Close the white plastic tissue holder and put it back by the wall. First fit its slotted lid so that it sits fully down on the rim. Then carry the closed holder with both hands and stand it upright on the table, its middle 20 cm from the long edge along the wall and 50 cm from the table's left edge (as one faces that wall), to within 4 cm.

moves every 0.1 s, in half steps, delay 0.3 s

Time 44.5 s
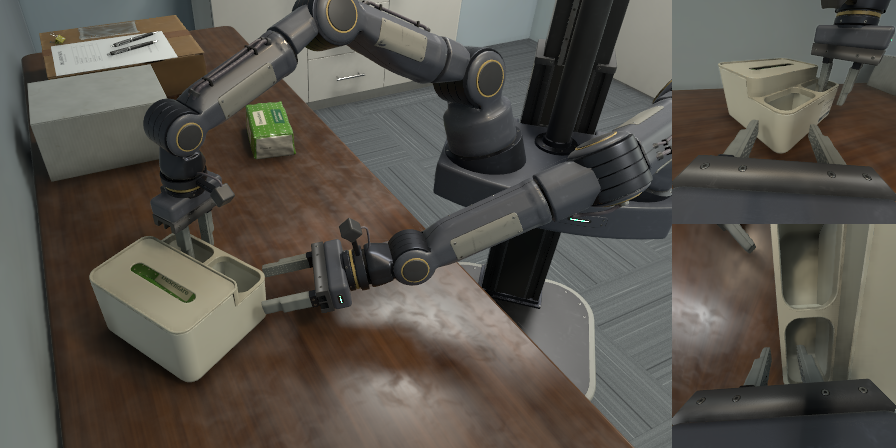C539 R441655426500600500445500417035e495575479 L472656404402521494493500600070e599609417

R557438539 L577458491502532500500
R549458533 L559464493502526498500
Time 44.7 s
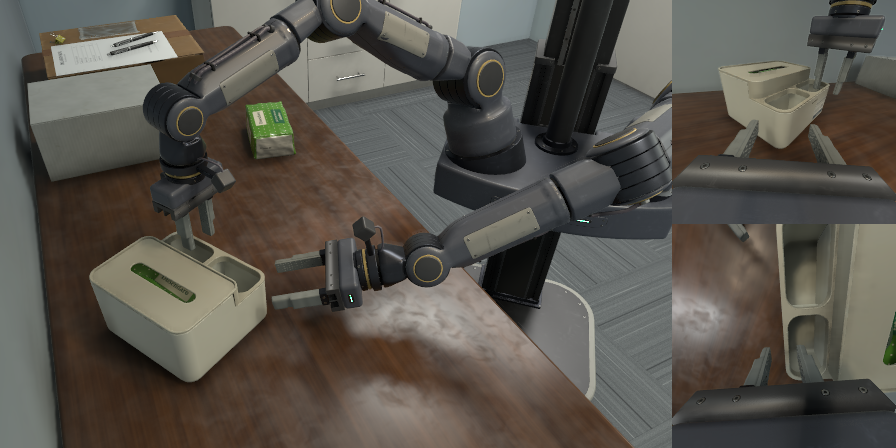C539 R443647428500600500445500416035e498570482 L478652404402521504504501600070e604603413

R534472523 L541476494500518498500
R517486512 L518488498
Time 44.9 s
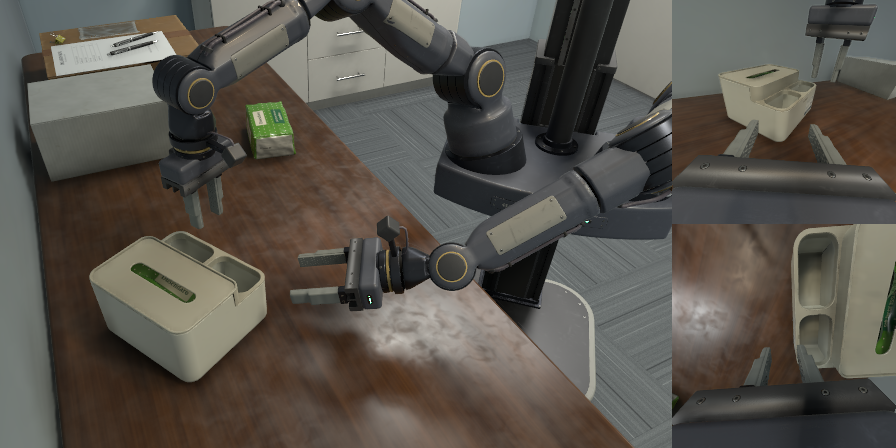C539 R449640432500600500445500417035e502562487 L487648403403520515516500599070e609596412

R508494505
hold
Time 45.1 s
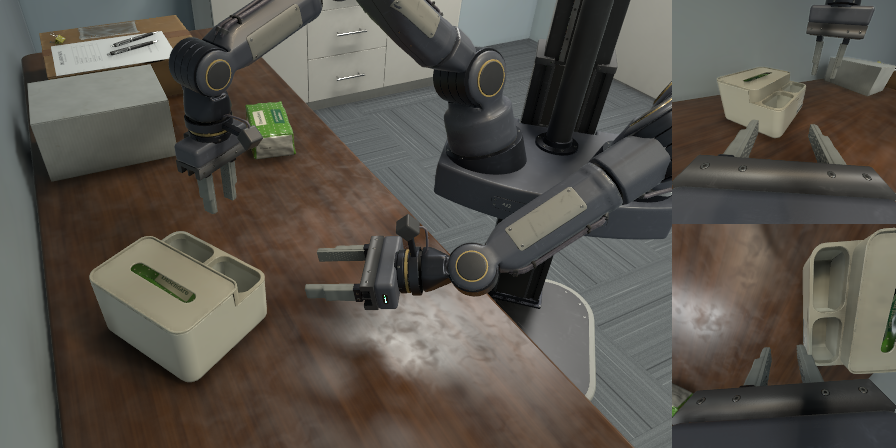C539 R453637434500600500445500416035e504558490 L491645402405521522523500597070e610592411

hold
hold
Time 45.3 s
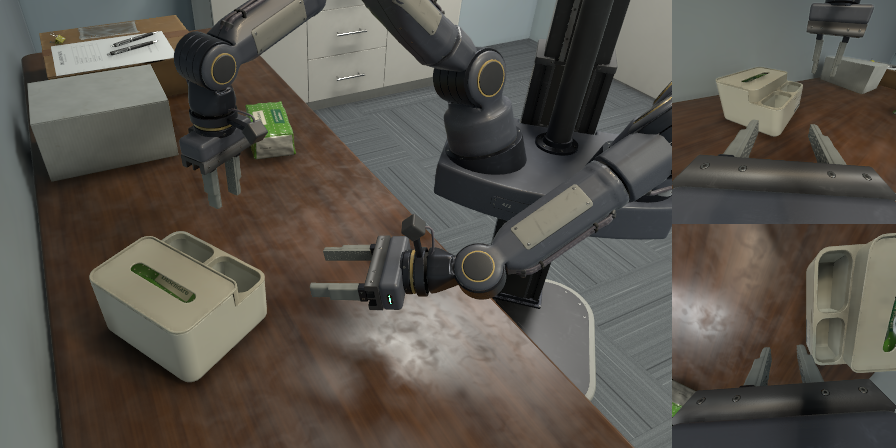C539 R453636435500600500445500417035e505557491 L492645401405522523523500597070e611592411

L504498500
hold
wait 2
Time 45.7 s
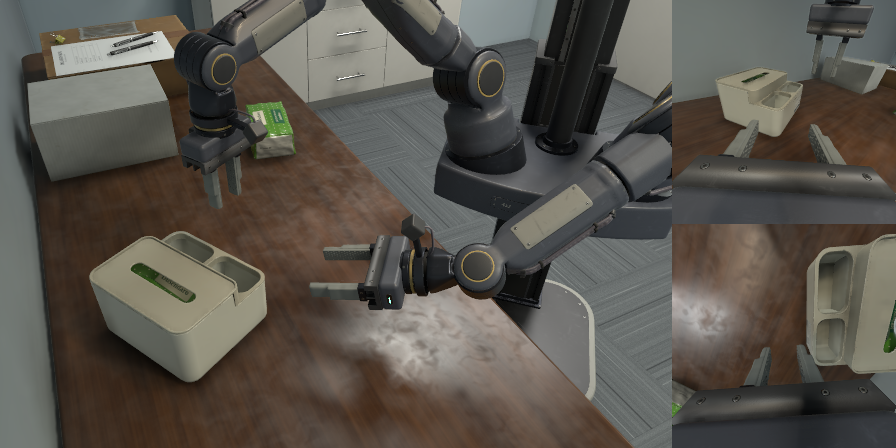C539 R453636435500600500445500417035e505557491 L492645401405521523523500597070e611592411

hold
hold
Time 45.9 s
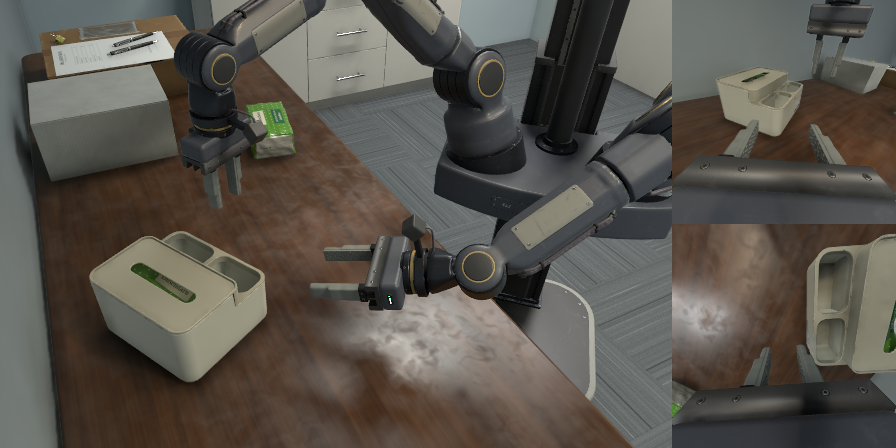C539 R453636435500600500445500417035e505557491 L492645401405521523523500597070e611592411

hold
hold
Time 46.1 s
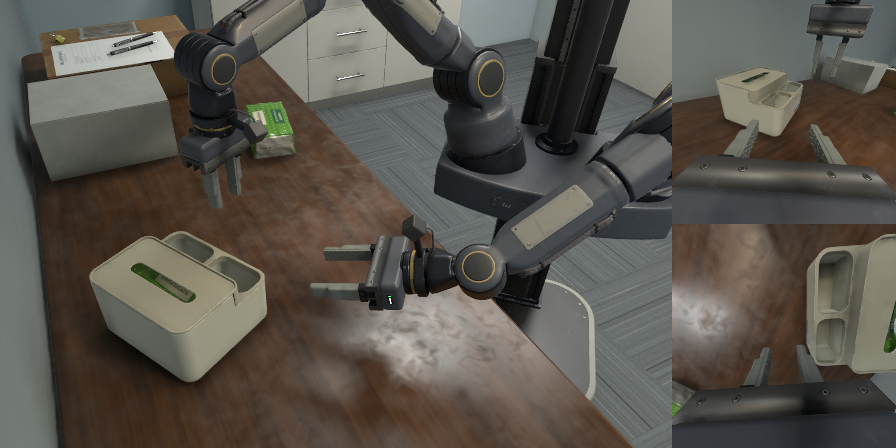C539 R453636435500600500445500417035e505557491 L492645401405521523523500597070e611592411

hold
hold
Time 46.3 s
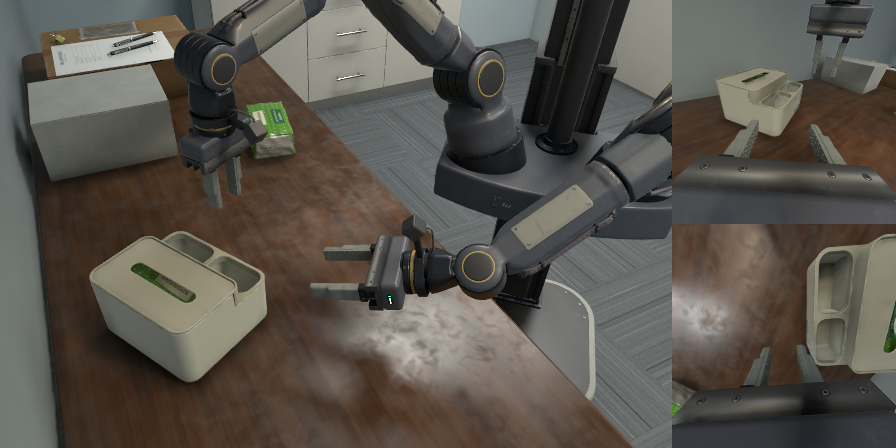C539 R453636435500600500445500417035e505557491 L492645401405521523523500597070e611592411

hold
hold
